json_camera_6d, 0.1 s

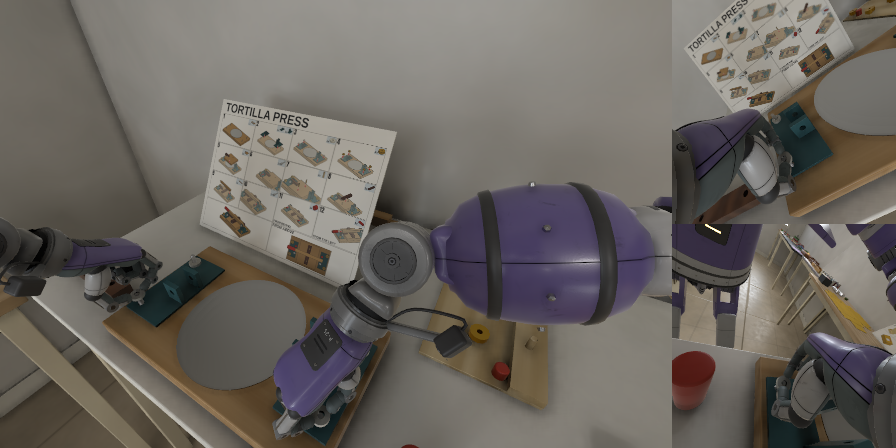R -19 227 361, 0 80 60, -86 31 -41, 7, tips 18 31 106, 18 62 108, 6 44 65, -10 42 58. L -331 120 507, 0 80 59, -47 52 -71, 7, tips 18 -31 106, 18 -62 108, 6 -44 64, -10 -42 58. Base. Camera 446, 0 -81 -59
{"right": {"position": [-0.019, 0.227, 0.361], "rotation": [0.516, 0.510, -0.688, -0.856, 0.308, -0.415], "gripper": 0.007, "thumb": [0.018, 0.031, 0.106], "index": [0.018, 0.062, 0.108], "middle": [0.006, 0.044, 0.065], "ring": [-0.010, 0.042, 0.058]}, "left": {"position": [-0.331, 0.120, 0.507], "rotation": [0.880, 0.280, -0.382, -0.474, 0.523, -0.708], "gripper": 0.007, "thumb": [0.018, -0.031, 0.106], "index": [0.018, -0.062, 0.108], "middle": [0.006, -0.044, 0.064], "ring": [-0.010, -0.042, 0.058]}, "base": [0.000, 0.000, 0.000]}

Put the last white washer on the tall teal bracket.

{"right": {"position": [-0.019, 0.227, 0.362], "rotation": [0.516, 0.511, -0.687, -0.856, 0.308, -0.415], "gripper": 0.000, "thumb": [0.018, 0.033, 0.105], "index": [0.019, 0.058, 0.106], "middle": [0.006, 0.044, 0.065], "ring": [-0.010, 0.041, 0.058]}, "left": {"position": [-0.331, 0.120, 0.507], "rotation": [0.881, 0.280, -0.382, -0.474, 0.523, -0.708], "gripper": 0.000, "thumb": [0.018, -0.033, 0.105], "index": [0.019, -0.057, 0.106], "middle": [0.006, -0.044, 0.064], "ring": [-0.010, -0.042, 0.058]}, "base": [0.000, 0.000, 0.000]}
